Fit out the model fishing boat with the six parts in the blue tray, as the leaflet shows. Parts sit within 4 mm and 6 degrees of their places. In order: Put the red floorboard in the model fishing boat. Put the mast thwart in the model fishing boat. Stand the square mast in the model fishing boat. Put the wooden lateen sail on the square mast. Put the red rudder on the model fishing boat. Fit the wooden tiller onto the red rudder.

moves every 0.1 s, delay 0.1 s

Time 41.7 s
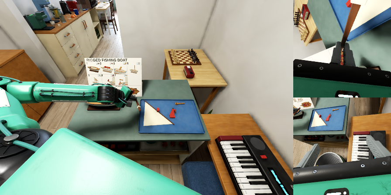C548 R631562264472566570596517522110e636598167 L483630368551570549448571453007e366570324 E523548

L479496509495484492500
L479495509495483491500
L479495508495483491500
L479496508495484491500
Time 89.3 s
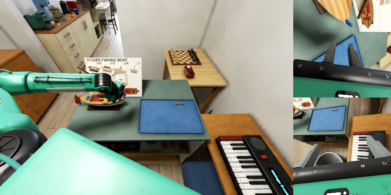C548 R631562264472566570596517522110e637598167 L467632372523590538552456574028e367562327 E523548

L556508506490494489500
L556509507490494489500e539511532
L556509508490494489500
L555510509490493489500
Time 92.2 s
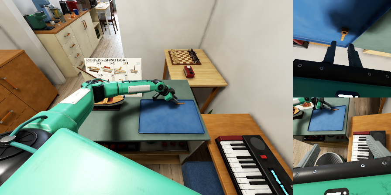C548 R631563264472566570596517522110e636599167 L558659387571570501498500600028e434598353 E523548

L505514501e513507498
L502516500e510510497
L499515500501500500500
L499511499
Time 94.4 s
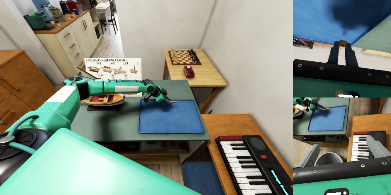C548 R631562264472566570596517522110e636599167 L540653379571571502498500600015e415592351 E523548

L446490478
L445491479500501499500
L445491480
L446492480e455480473
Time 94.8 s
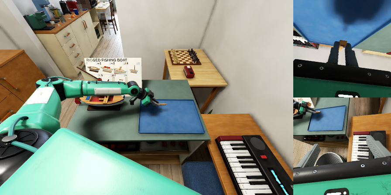C548 R631562264472566570596517522110e636599167 L517649371571570501498500600015e392586343 E523548

L446492481e457477471
L445492482500501500500
L445493482
L445493483
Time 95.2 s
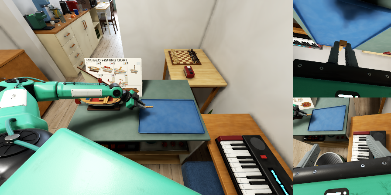C548 R631562264472566570596517522110e636599167 L495646363571570501499500600015e373577331 E523548

L445493484499501499500
L445493485
L445493487
L444493488
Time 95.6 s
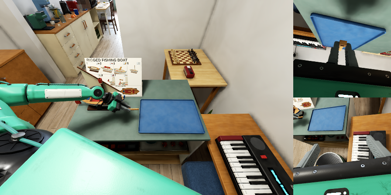C548 R631562264472566570596517522110e637598167 L472643358572569501499500600015e359566315 E523548

L444493489
L444493490500501500500
L444493492500501499500
L443494494e492480470
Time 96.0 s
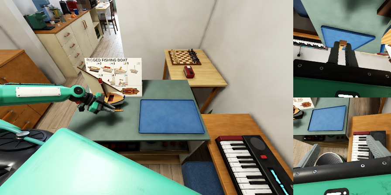C548 R631562264472566570596517522110e637598167 L448640354572570500500500600015e351552301 E523548

L443494497e493486471
L443493499500501500500
L443493502
L444494506
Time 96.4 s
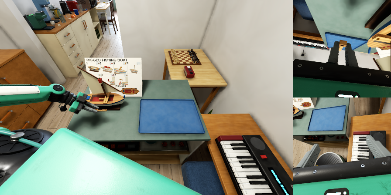C548 R631562265472566570596517522110e637598167 L424637353573569500500500600015e347544288 E523548

L445494510500501499500
L446494515
L448495521
L453495528
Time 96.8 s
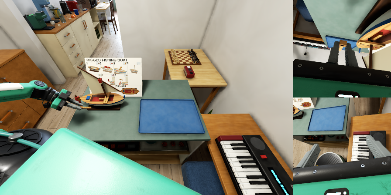C548 R631562265472566570596517522110e637598167 L400634358573568499501500600015e347542285 E523548

L458496536500501500500
L467498543
L477501547
L488504544500500499500
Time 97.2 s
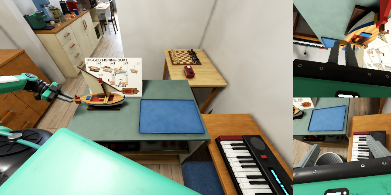C548 R631562265472566570596517522110e637598167 L383633373574568498502500600015e349549294 E523548

L496506537
L501508525
L502508514
L502505506
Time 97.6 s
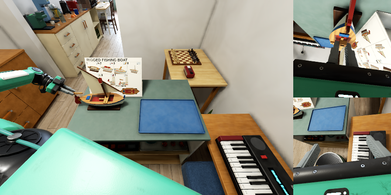C548 R631562264472566570596517522110e637598167 L380635388575567498503501600015e354558307 E523548

hold
hold
hold
hold
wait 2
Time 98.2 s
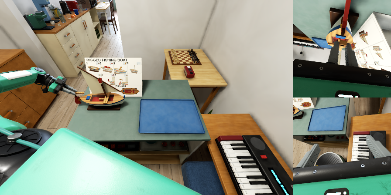C548 R631562264472566570596517522110e637598167 L380637390574567498502500600015e355560309 E523548

L501499498
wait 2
L501499499
hold
L500499499
L498499498
L496500497500500501500
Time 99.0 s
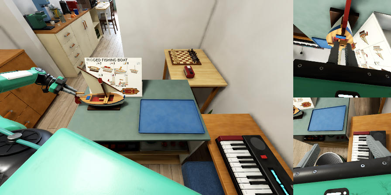C548 R631562264472566570596517522110e637598167 L381637390574567498502500600015e355560309 E523548

L496502497
L496503498501500501500
L498504498
L499504498
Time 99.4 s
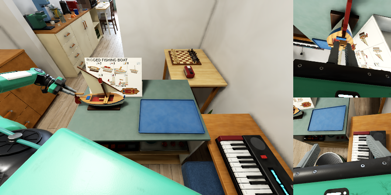C548 R631562264472566570596517522110e637598167 L379638389574568498502500600015e355560309 E523548

L500504499
L500504499
L501505499
L501505499
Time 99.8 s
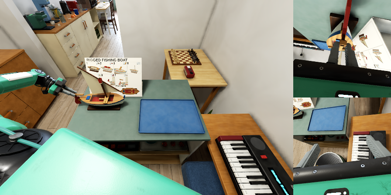C548 R631562264472566570596517522110e637598167 L379640389573568498503500600015e355560309 E523548

L501504499
L500504499
L501504499
L501504499
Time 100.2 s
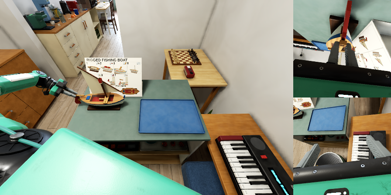C548 R631562264472566570596517522110e637598167 L379643389573568498502500600015e355561310 E523548

L500503499
L500502499
hold
hold
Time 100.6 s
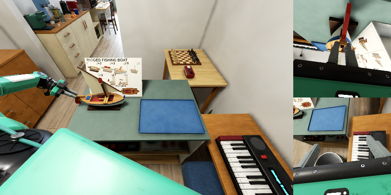C548 R631562264472566570596517522110e637598167 L379644389573568499502499600015e356562311 E523548

L500499499
hold
hold
hold
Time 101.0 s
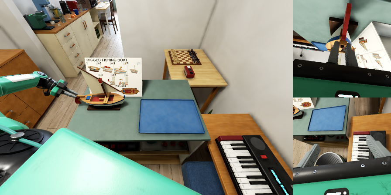C548 R631562264472566570596517522110e637598167 L379644389573568498502500600015e356562311 E523548

L500499499500500500515
hold
hold
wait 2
L497494499
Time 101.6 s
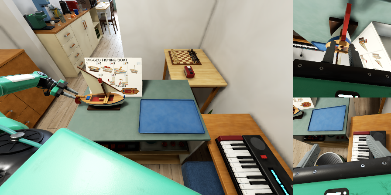C548 R631562264472566570596517522110e637598167 L379644389573568498502500600030e356562311 E523548

L494488499
L491481498
L490476497500498500500
L497472494500493500500
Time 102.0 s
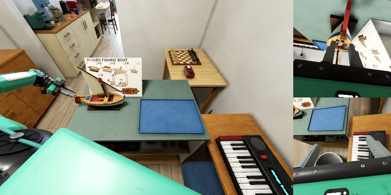C548 R631562264472566570596517522110e637598167 L376639389573568499502500600030e355560309 E523548

L507469488500488501500
L517470478500485501500
L525474469500484501500
L529482463500484501500e490467449
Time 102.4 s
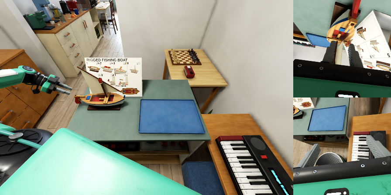C548 R631562264472566570596517522110e637598167 L380627383571569511484500599030e350550296 E523548

L529490459500485501500e492478446
L528498457500486500500e493492445
L527503456500487500500e496497448
L525507456499488500500e499496454
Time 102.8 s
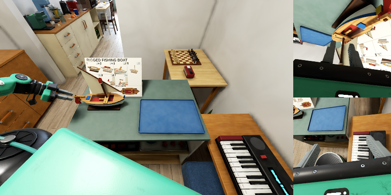C548 R631562265472566570596517522110e637598167 L391624367566570527463499593030e345540274 E523548

L523510458499488500500e501496459
L519511464500489500500
L514510470500490500500
L509508478499492500500
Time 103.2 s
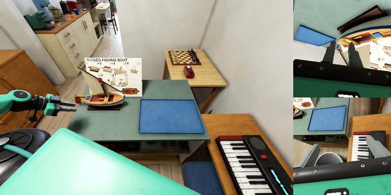C548 R631562265472566570596517522110e637598168 L400629351560570537448499585030e345538258 E523548

L506506485499495500500
L503503493500498500500
hold
hold
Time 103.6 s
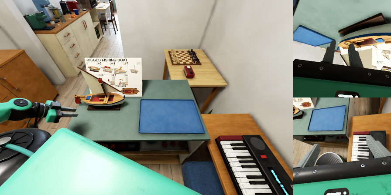C548 R631562265472566570596517522110e637598168 L402631345558571541442500582030e346536253 E523548

hold
L500499499
hold
hold
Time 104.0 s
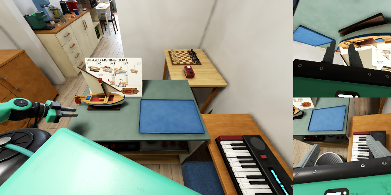C548 R631562265472566570596517522110e637598167 L402631345558571541443500582030e346536253 E523548

hold
hold
hold
hold
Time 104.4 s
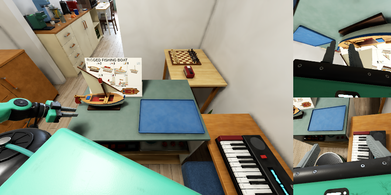C548 R631562265472566570596517522110e637598167 L402631345558571541443500582030e346536253 E523548

done
